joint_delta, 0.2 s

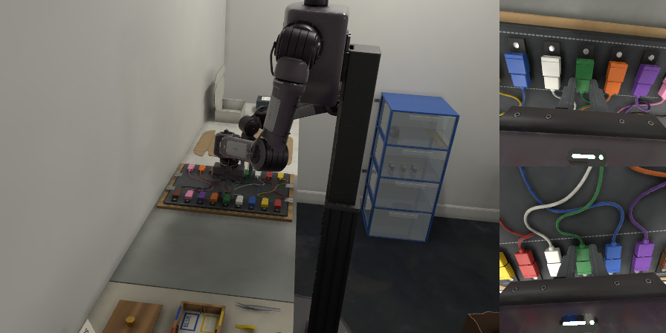R joints -28 13 0 102 -35 -71 124, 276 -236 35, -1 0 -100, 99 10 0, 21. L joints 7 8 -52 81 -41 -74 8, 302 -29 37, 1 -1 -100, 99 11 1, 21. Torso joints 935. Base. Camera -49 1447 852, 17 -89 -42, -98 -21 6

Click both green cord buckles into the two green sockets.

R501499499500501498500511 L501498500497500498500511 B500500500
